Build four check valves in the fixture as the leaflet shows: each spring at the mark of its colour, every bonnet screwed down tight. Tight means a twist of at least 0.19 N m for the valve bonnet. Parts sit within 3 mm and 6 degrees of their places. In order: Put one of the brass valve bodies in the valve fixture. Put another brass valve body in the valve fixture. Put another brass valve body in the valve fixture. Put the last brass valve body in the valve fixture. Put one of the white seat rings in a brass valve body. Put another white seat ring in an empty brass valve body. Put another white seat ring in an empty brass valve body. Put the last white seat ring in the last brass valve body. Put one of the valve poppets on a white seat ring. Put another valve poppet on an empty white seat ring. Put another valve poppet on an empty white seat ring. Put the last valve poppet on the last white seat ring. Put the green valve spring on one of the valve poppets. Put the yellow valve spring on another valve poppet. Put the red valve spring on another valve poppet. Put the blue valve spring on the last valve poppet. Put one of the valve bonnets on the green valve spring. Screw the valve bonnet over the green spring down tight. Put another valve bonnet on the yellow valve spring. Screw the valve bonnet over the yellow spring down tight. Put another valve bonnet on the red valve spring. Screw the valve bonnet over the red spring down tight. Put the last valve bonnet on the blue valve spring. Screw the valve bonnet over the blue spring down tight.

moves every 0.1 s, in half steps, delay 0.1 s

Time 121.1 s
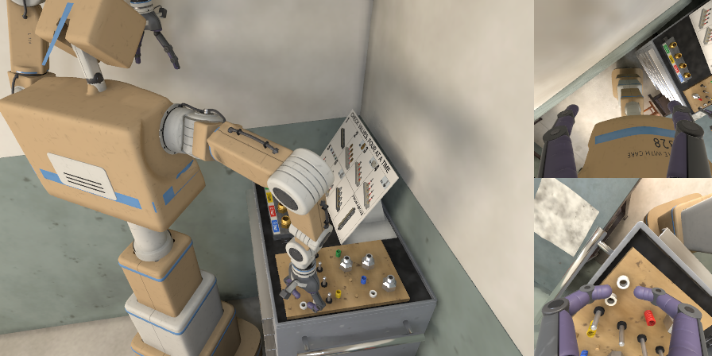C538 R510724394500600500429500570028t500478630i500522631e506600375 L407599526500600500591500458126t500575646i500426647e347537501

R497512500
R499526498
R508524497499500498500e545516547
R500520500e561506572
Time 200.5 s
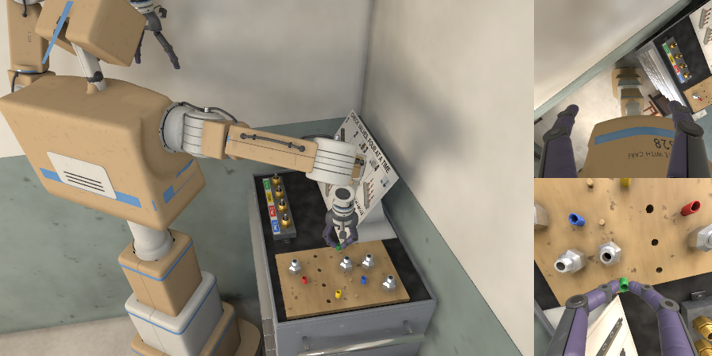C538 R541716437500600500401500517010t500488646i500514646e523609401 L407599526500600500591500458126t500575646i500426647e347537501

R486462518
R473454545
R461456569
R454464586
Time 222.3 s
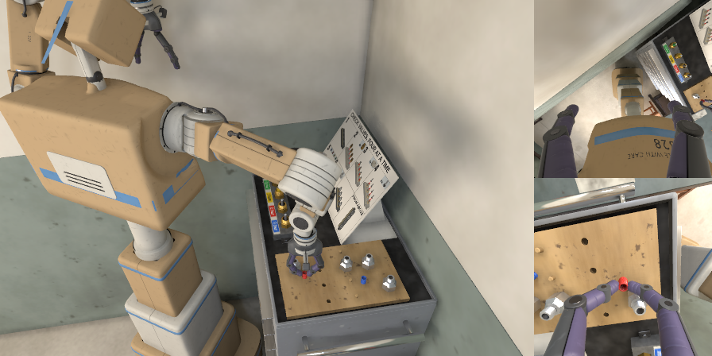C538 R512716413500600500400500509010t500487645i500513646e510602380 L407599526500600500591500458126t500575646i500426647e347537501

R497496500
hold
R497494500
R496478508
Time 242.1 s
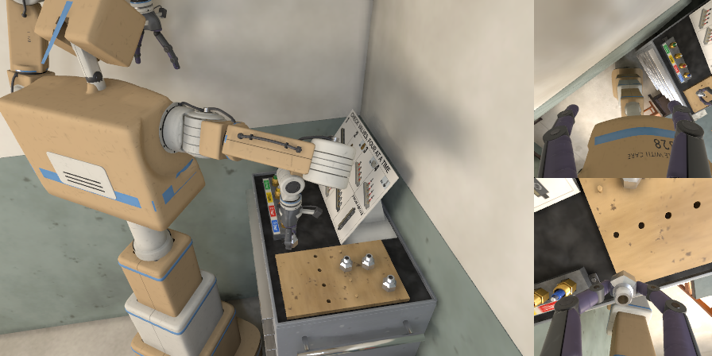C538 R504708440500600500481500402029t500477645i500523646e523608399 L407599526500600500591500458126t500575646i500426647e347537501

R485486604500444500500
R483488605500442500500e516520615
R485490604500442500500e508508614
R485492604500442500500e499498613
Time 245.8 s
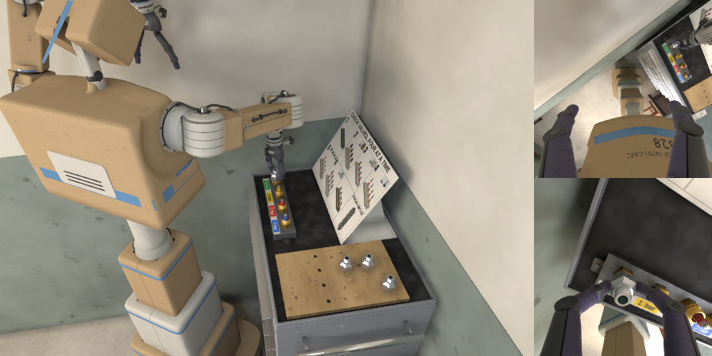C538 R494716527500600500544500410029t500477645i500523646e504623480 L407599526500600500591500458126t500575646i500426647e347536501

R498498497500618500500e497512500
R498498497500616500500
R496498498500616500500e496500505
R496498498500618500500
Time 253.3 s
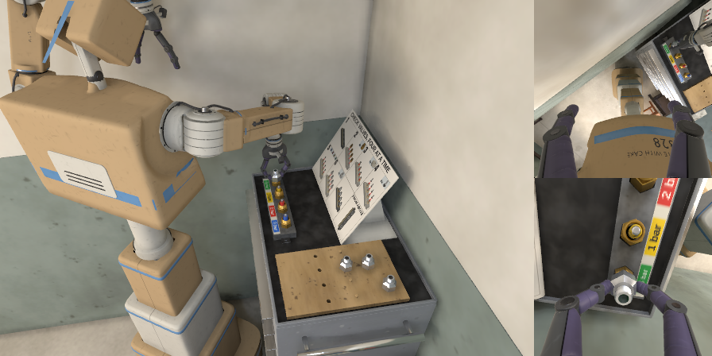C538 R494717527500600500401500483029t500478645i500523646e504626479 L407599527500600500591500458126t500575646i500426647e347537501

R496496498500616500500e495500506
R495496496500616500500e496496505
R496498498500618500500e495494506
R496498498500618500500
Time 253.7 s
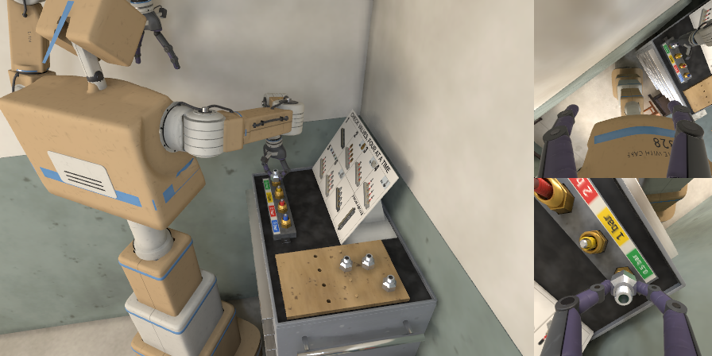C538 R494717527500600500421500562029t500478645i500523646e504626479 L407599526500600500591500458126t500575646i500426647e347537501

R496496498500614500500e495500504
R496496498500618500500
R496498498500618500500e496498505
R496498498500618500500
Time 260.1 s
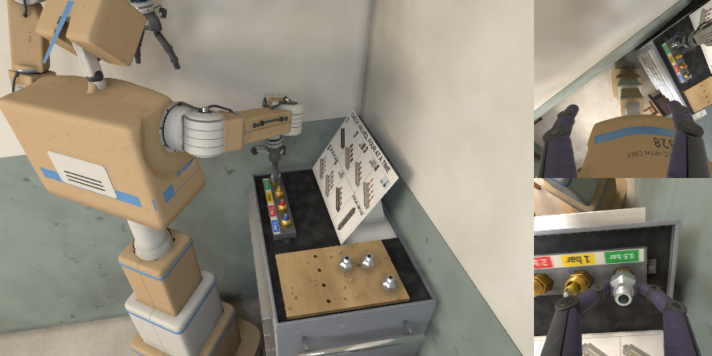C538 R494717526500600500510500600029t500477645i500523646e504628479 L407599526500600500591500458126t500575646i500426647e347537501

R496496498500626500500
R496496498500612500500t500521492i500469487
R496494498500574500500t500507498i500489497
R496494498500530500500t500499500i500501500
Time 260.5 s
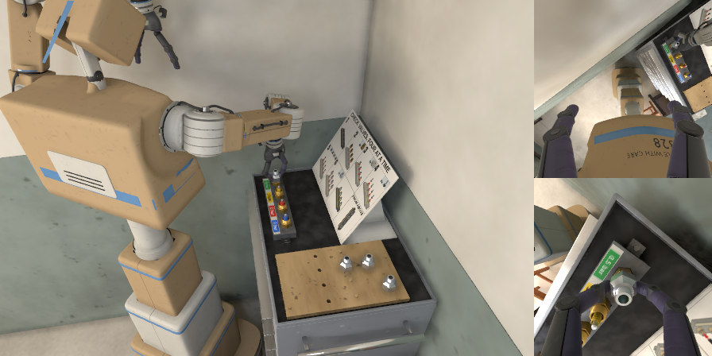C538 R494717526500600500576500565029t500478645i500523646e503630478 L407599526500600500591500458126t500575646i500426647e347537501

Rt500497500i500503500
Rt500495500i500504500
Rt500492500i500507500
hold
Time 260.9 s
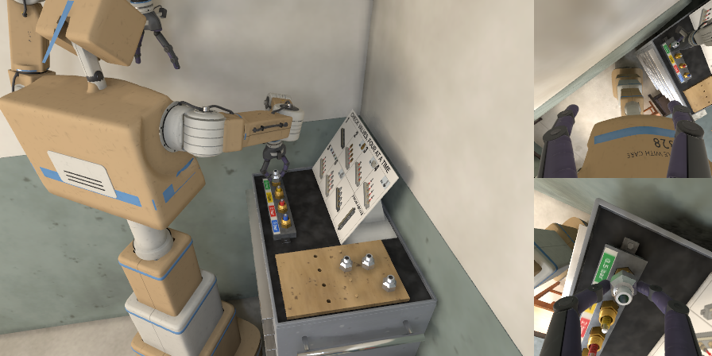C538 R494717527499600500588500547036t500474646i500527646e503630478 L407599526500600500591500458126t500575646i500426647e347537501

R499496498t500496500i500504500
R499496498499490498500
R496496498499450498500
R496496498502410499500e502480509
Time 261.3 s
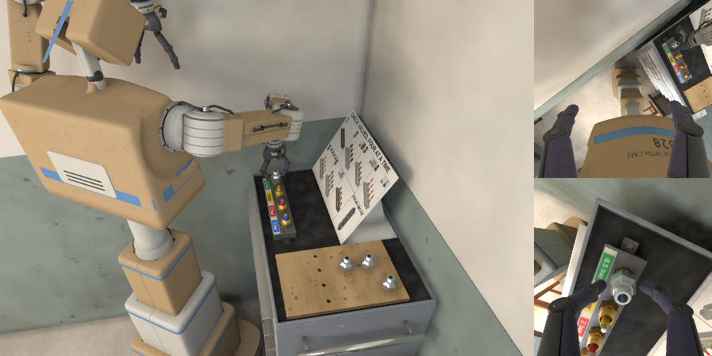C538 R494717527500600500587500549048t500468646i500532646e503630478 L407599526500600500591500458126t500575646i500426647e347537501

R496496498502388499500
R498496497500386500500
R498496497500384500500
R499496498500384500500
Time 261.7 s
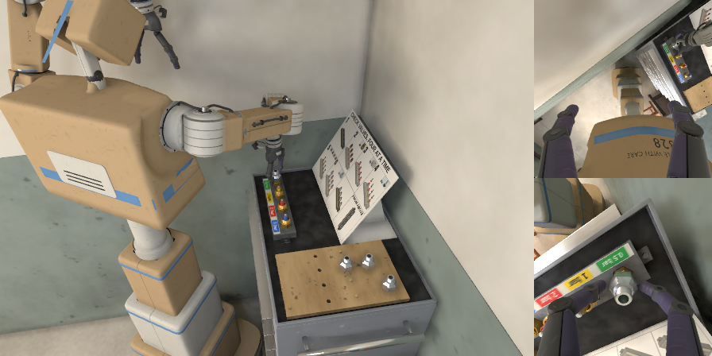C538 R494717527500600500534500594048t500468646i500532646e504626479 L407599526500600500591500458126t500575646i500426647e347536501

R496498498500386500500
R496496498500384500500
R496496498500386500500e495476514
R497496500500384500500
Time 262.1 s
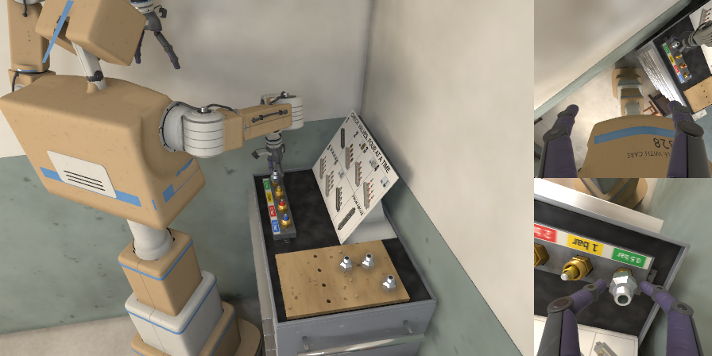C538 R494717526500600500454500589048t500468646i500532646e504623480 L407599527500600500591500458126t500575646i500426647e347536501

R496496498500384500500
R498496497500384500500
R499496498500384500500
R499496498500386500500
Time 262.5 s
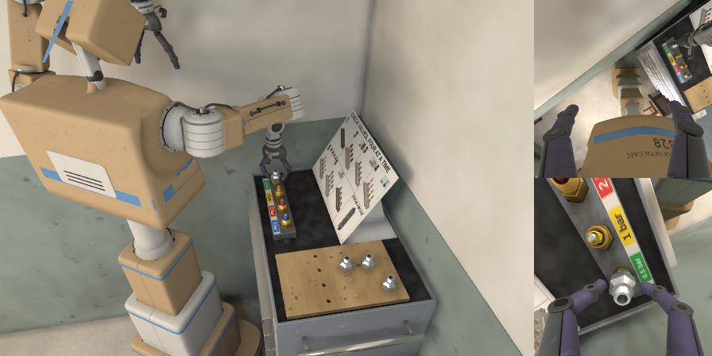C538 R494717527500600500404500526048t500468646i500532646e504618482 L407599527500600500591500458126t500575646i500426647e347536501

R496496498500386500500e490478513
R496496498502384499500
R496496498502384499500
R498496497500384500500e493494508
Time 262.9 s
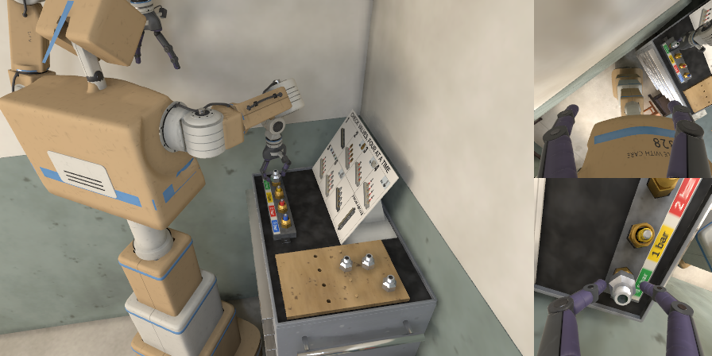C538 R494717527500600500415500448048t500468646i500532646e503614484 L407599527500600500591500458126t500575646i500426647e347537501

R496496498500386500500
R498498497500386500500e495502504
R497496500502384499500e498506501
R499498498500386500500
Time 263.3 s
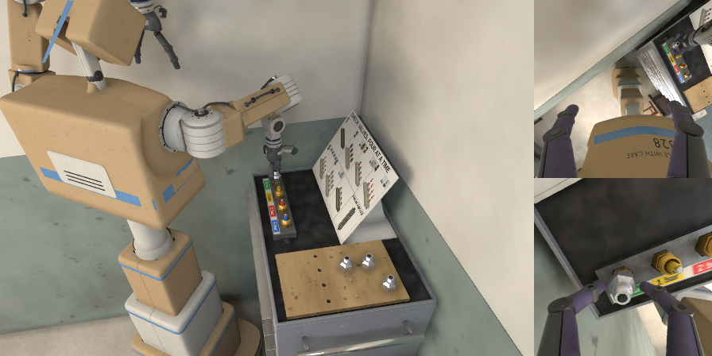C538 R494717527500600500481500402048t500468646i500532646e502612484 L407599526500600500591500458126t500575646i500426647e347536501

R498498497500384500500e495500504
R496496498500382500500t500507500i500493500e497506502
R496496498500384500500t500512500i500488500e497506500
R499496498502396499500
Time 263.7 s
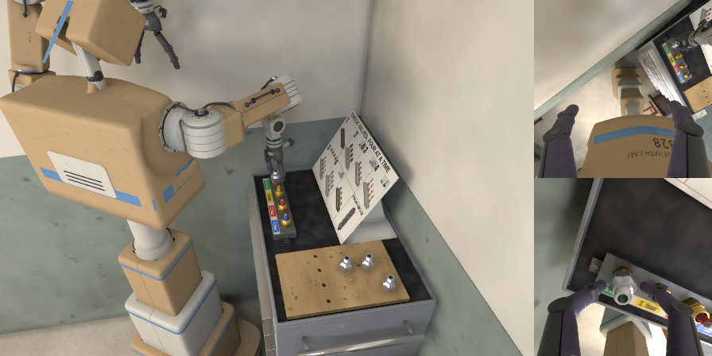C538 R494717526500600500559500419046t500469646i500531646e502612484 L407599527500600500591500458126t500575646i500426647e347537501

R499496498502436499500t500504499i500494499
R498496497500476500500t500513495i500479492
R496498498500502500500t500524489i500465483
R496498498500520500500t500527488i500462480
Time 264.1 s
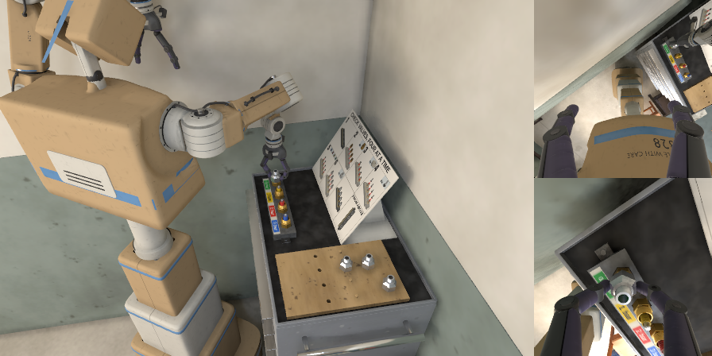C538 R494717526500600500590500457032t500476646i500524646e501611485 L407599527500600500591500458126t500575646i500426647e347536501

R496498498500556500500t500529487i500459479
R496496498500592500500
R498496497500612500500
R498498497500614500500i500459478
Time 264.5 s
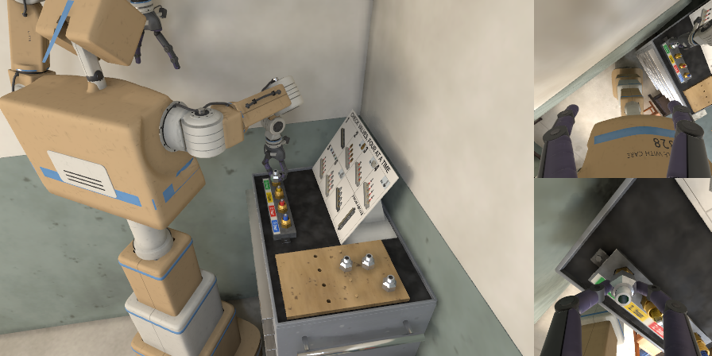C538 R494717527500600500569500427029t500477645i500523646e502613484 L407599527500600500591500458126t500575646i500426647e347536501

R498496497500614500500
R498496497500616500500
R496498498500614500500
R496496498500616500500
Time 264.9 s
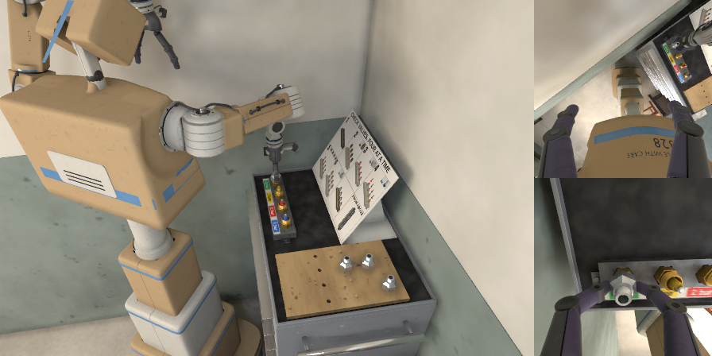C538 R494717527500600500495500400029t500477645i500523646e504618482 L407599527500600500591500458126t500575646i500426647e347536501

R496496498500614500500
R496498498500616500500
R496498498500614500500
R496496498498614501500e492516503
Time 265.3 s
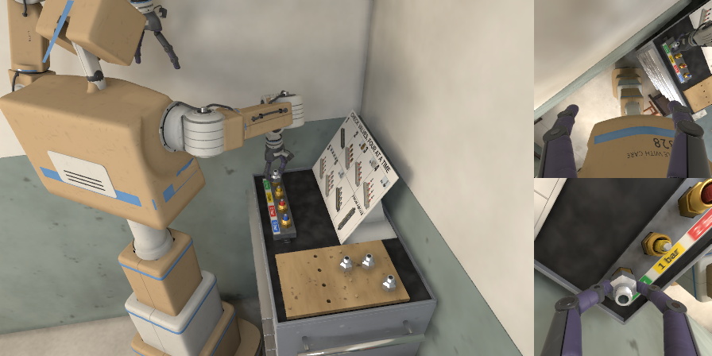C538 R494717527500600501423500436029t500477645i500523646e504623480 L407599526500600500591500458126t500575646i500426647e347536501

R496496498498614501500
R496496498500616500500
R496498498500614500500e494512499
R496498498500614500500
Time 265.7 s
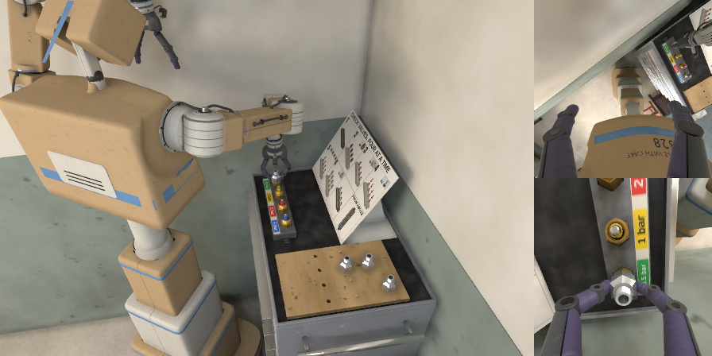C538 R494717527500600500401500513029t500477645i500523646e504627479 L407599527500600500591500458126t500575646i500426647e347537501

R496496498500616500500e495502506
R496496498500616500500e498496504
R496496498500616500500
R496496498500616500500e496498505
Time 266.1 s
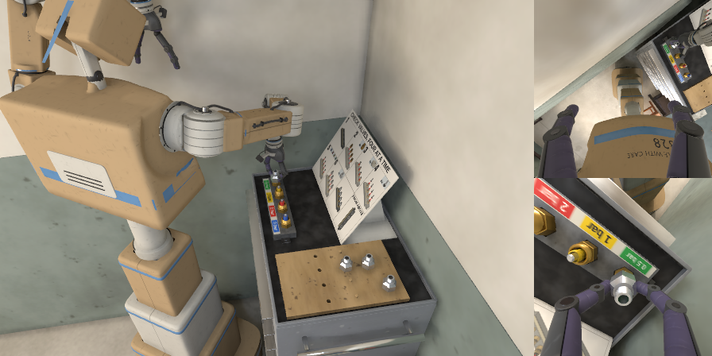C538 R494718527500600500442500581029t500477645i500523646e504627479 L407599526500600500591500458126t500575646i500426647e347537501

R496496498500614500500
R496496498500616500500e496498505
R496496498500614500500e496496505
R496496498500614500500
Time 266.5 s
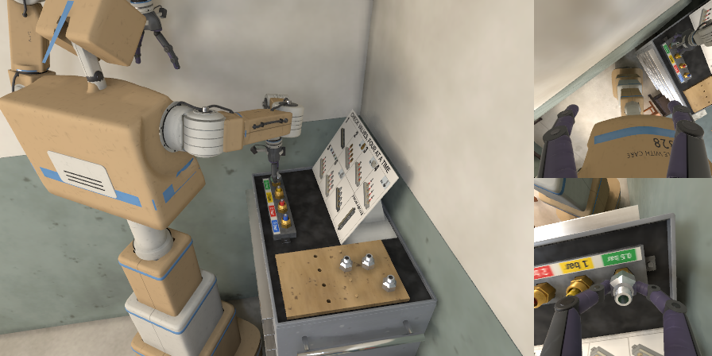C538 R494718526500600500520500598029t500477645i500523646e504628479 L407599526500600500591500458126t500575646i500426647e347537501

R496496498500616500500
R498496497500606500500t500520492i500470487e494510502
R498496497500566500500t500506498i500490497
Rt500499500i500501500
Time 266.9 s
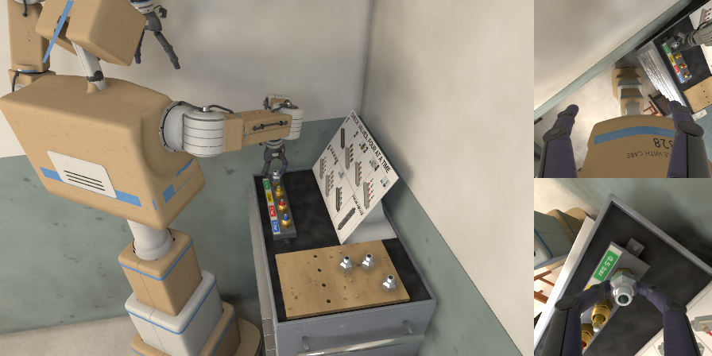C538 R494718527500600500579500561029t500477645i500523646e503629478 L407599526500600500591500458126t500575646i500426647e347536501

R498494497500504500500t500497500i500503500
Rt500495500i500505500
Rt500492500i500507500
hold
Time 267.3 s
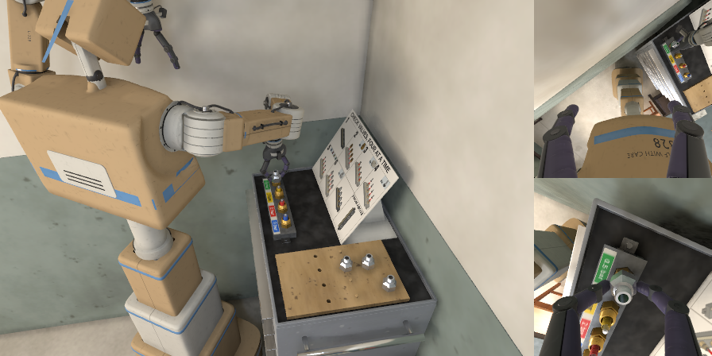C538 R494717526500600500589500545036t500474645i500527646e503629478 L407599526500600500591500458126t500575646i500426647e347536501

hold
R496498498500454500500t500499501i500501501
R496498498500408500500
R497496500502388499500
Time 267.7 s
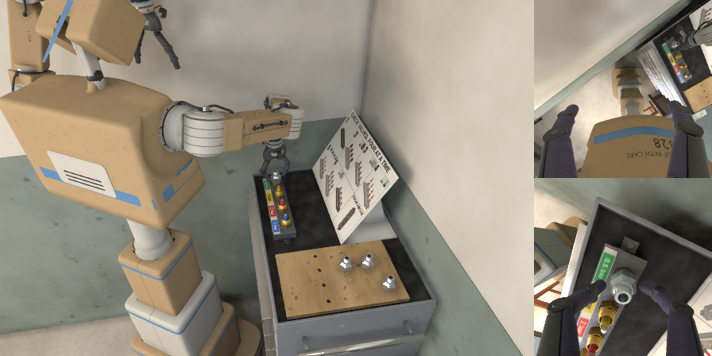C538 R494717526500600500584501555048t500467646i500532646e503629478 L407599526500600500591500458126t500575646i500426647e347536501

R496496498502386499500
R496496498500386500500
R496496498500384500500e498474511
R497496500500386500500
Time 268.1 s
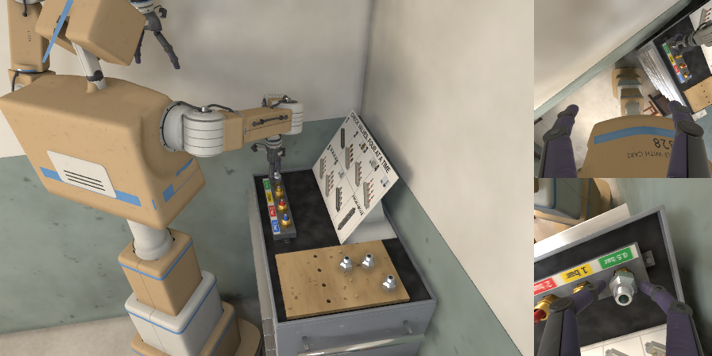C538 R494718526500600500517500599048t500468646i500532647e504626479 L407599526500600500591500458126t500575646i500426647e347536501

R498496497500386500500
R497496500500384500500
R496496498500384500500
R496496498500382500500
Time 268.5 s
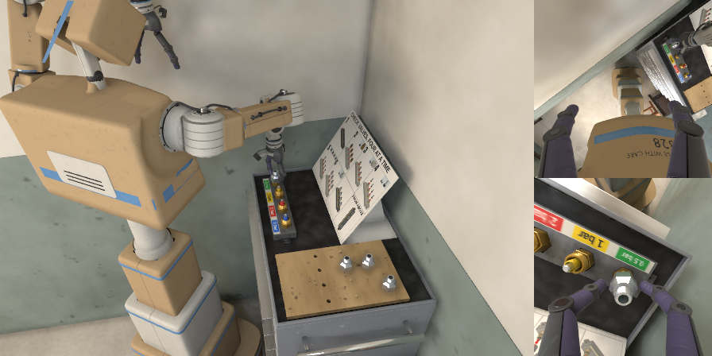C538 R494718527500600500440500580048t500468646i500532647e504621481 L407599527500600500591500458126t500575646i500426647e347537501

R498496497500382500500
R499496498502384499500
R496496498502384499500e492476513
R496496498500384500500
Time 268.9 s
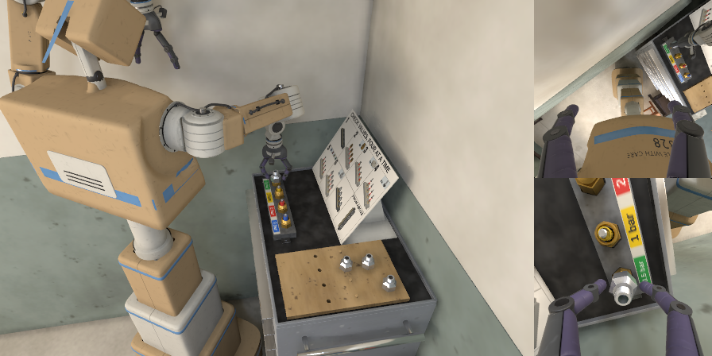C538 R494717527500600500400500510048t500468646i500532647e503617482 L407599526500600500591500458126t500575646i500426647e347537501

R497496500500386500500
R499496498500384500500
R496496498500384500500e492494509
R496496498502388499500e497500502
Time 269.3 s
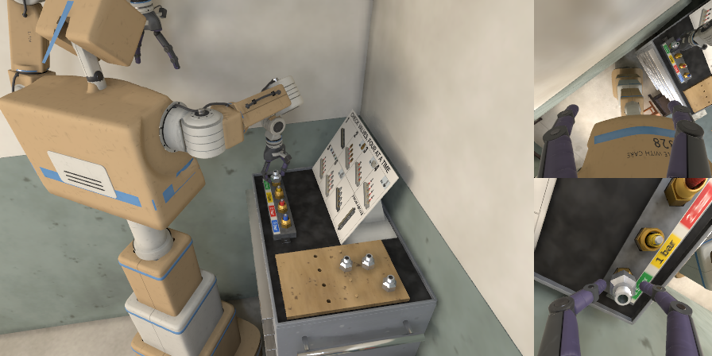C538 R494717527500600500426500433048t500468646i500532647e502613484 L407599527500600500591500458126t500575646i500426647e347537501

R498498497502384499500e498504501
R498498497500386500500e495502504
R496496498500386500500e496506505
R497496500500386500500e497508502
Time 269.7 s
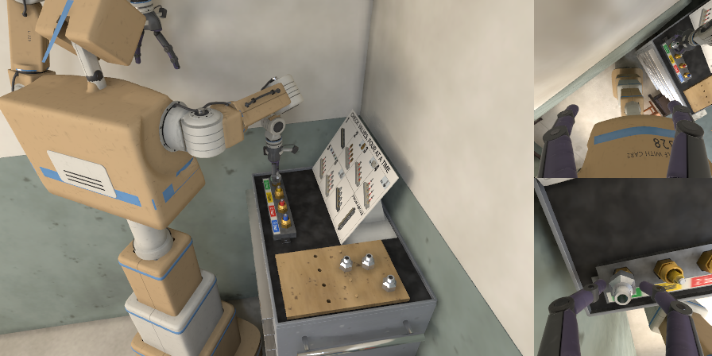C538 R494718526500600500499500400048t500468646i500532647e502612484 L407599526500600500591500458126t500575646i500426647e347536501

R499496498500384500500t500507500i500493500
R498498497500386500500t500503499i500495499e496500501
R499496498502390499500t500513497i500481495e500508500
R498498497500430500500t500505500i500494500
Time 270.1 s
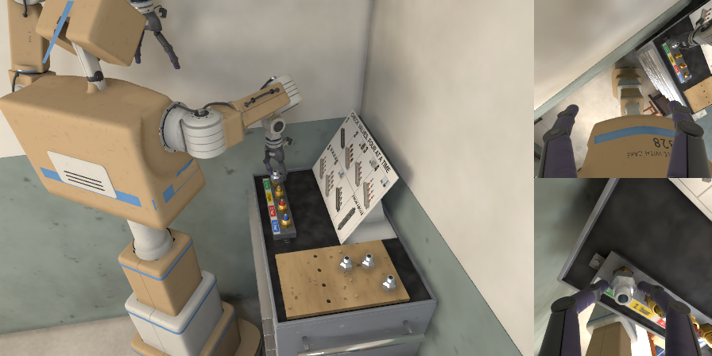C538 R494717527500600500572500431040t500472646i500528647e501612485 L407599527500600500591500458126t500575646i500426647e347537501

Ri500501501
R496496498500500500500t500507498i500489497
R496498498502516499500t500518493i500471488
R497498500500554500500t500528487i500458477
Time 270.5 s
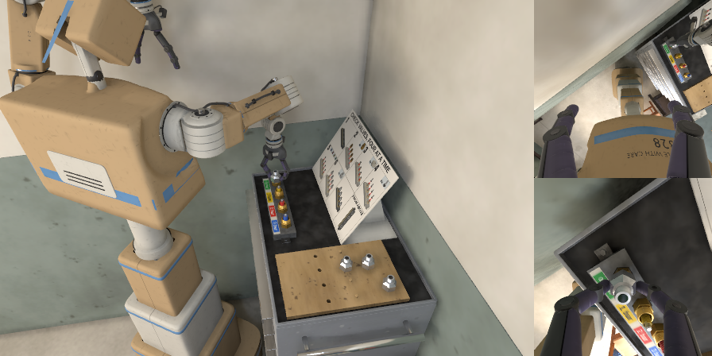C538 R494717526500600500589500455033t500475646i500525647e502613484 L407599526500600500591500458126t500575646i500426647e347537501

R497498500500594500500
R496498498500614500500t500528487i500458477
R496496498500618500500
R498496497500618500500
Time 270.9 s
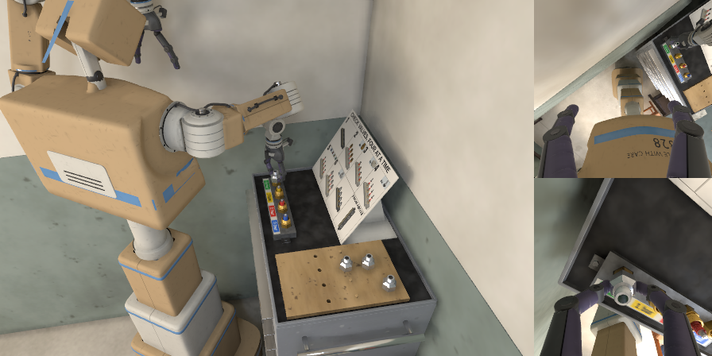C538 R494718526500600500552500414029t500477645i500523646e503616483 L407599526500600500591500458126t500575646i500426647e347537501

R498496497500618500500i500459478e500518497
R498496497500622500500
R498496497499620498500
R498496497499618498500
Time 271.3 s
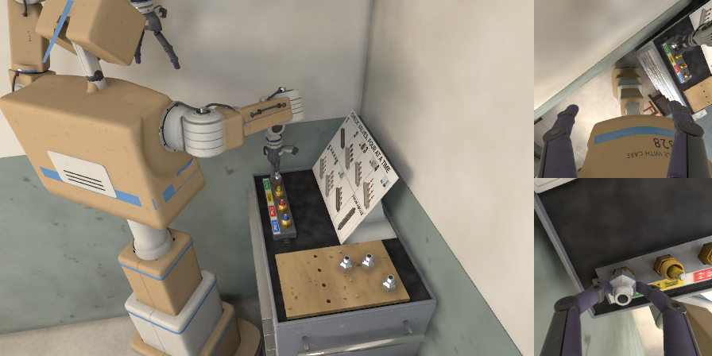C538 R494718527499600500469500405029t500477645i500522646e504620481 L407599527500600500591500458126t500575646i500426647e347536501

R498496497500620500500
R498496497500618500500
R498498497500618500500
R498498497500620500500
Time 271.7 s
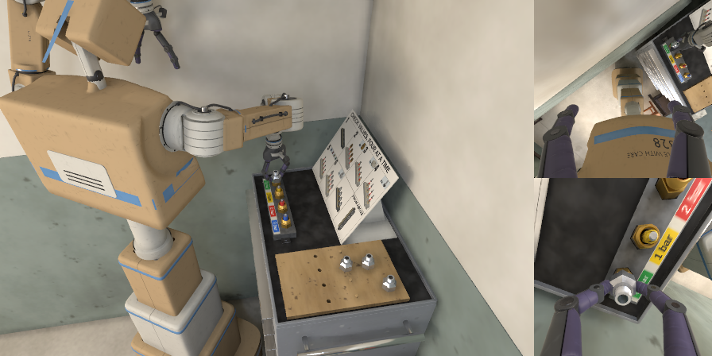C538 R494718527500600500413500450029t500477645i500522646e504625479 L407599527500600500591500458126t500575646i500426647e347536501

R498496497500618500500e496508501
R498496497500620500500
R496496498500620500500e495502504
R496496498500618500500e495496506
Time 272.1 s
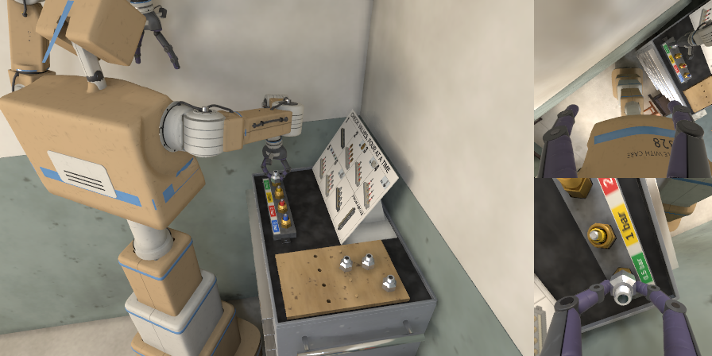C538 R494718527500600500409500542029t500477645i500523646e504628478 L407599527500600500591500458126t500575646i500426647e347537501

R496496498500616500500e494494509
R496496498500602500500
R495496496500582500500e495502504
R495496496500564500500
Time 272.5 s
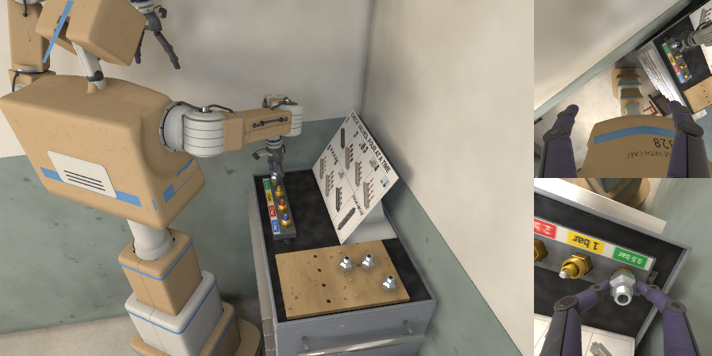C538 R494718527500600500459500591029t500477645i500523646e503628479 L407599526500600500591500458126t500575646i500426647e347537501

R496496498500546500500e496494505
R496496498500526500500
hold
R498496497500506500500
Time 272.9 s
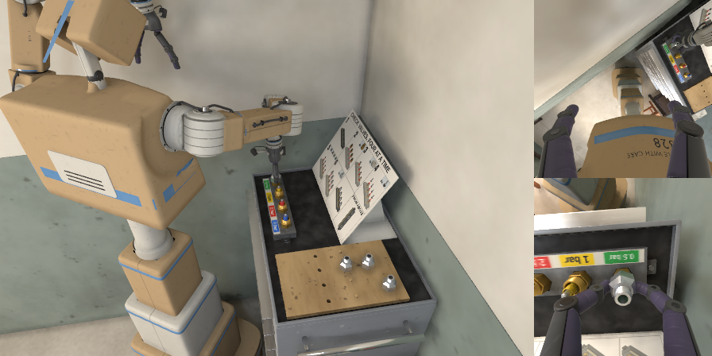C538 R494718527500600500499500600030t500477645i500523646e504627479 L407599526500600500591500458126t500575646i500426647e347536501

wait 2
Rt500522491i500467485
R496494498t500508498i500488497
Rt500499500i500501500
Rt500497500i500503500
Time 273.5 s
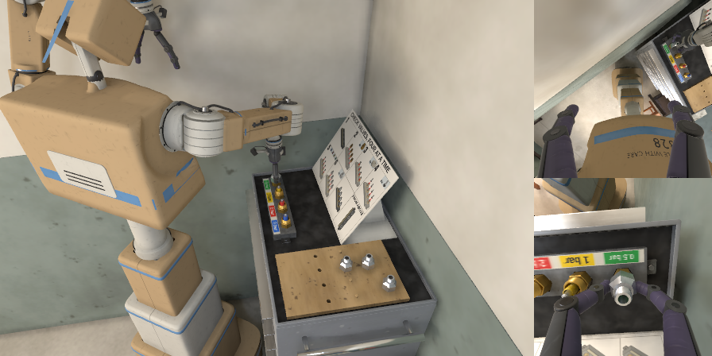C538 R494718527500600500499500600031t500476645i500524646e504627479 L407599527500600500591500458126t500575646i500426647e347536501

Rt500495500i500504500
Rt500493500i500507500
Rt500493500
Rt500496500i500504500
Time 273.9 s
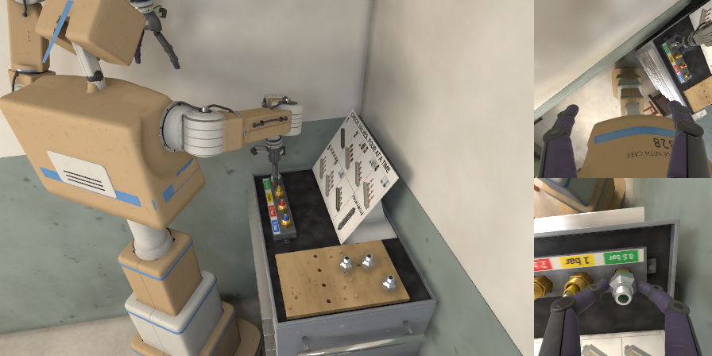C538 R494718527500600500501500600041t500471645i500528646e504627479 L407599526500600500591500458126t500575646i500426647e347536501

R498492497
R498474497e505478504
R499452496500496500500e513462500
R509438478500478500500e529446489
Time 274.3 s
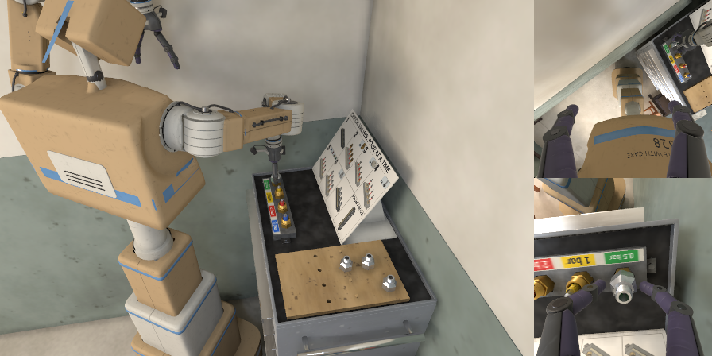C538 R494716526500600500501500600048t500467645i500532646e504626479 L407599527500600500591500458126t500575646i500426647e347537501

R520436453500458500500e547440465
R533454423500444500500e559450439
R543472403498436501500
R548486394498432501500
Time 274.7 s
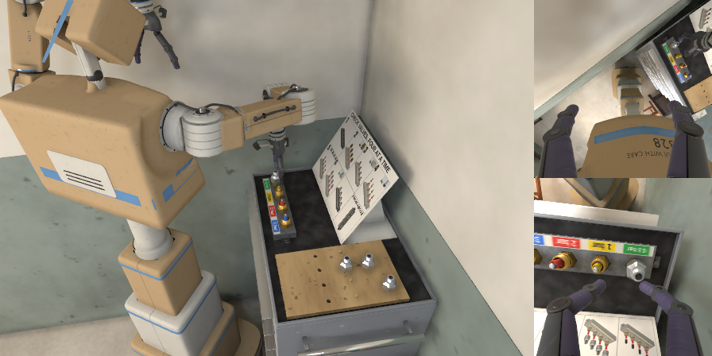C538 R498705518501600501476499597048t500467645i500532646e514615471 L407599527500600500591500458126t500575646i500426647e347536501

R550490393498430501500
R548492394497432500500
R547494395497432500500
R548494397500432500500
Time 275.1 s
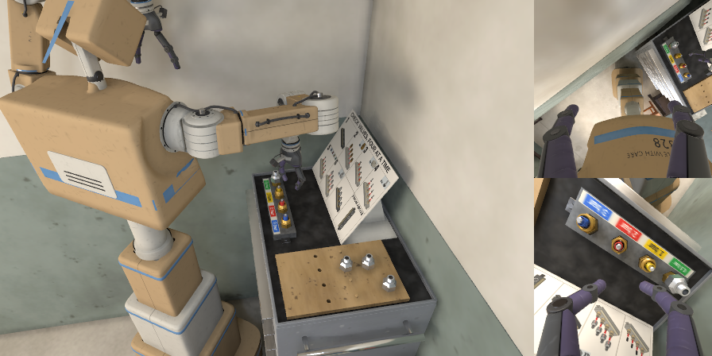C538 R509703497500600500433500574048t500467645i500532646e525611451 L407599526500600500591500458126t500575646i500426647e347537501

R547496395500432500500
R547498395500432500500
R547500395499432498500
R548502397499432498500
